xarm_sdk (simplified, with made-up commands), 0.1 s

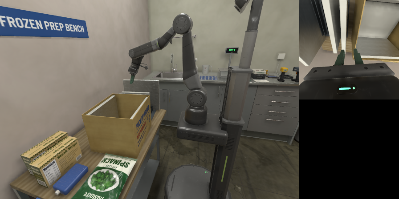R 566 -79 372, 32 5 -95, -23 97 -3, 28. Base. Camera 60 890 650, 32 -87 -38, -94 -33 -5
arm.set_servo_cartesian([565.5, -78.9, 372.3, -178.3, 18.8, -166.0])
arm.set_gripper_position(216)
base.move(0.0, 0.0, 0.0)

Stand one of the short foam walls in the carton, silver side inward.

arm.set_servo_cartesian([556.4, -96.4, 372.7, -179.3, 19.7, -172.1])
base.move(0.0, 0.2, 0.0)
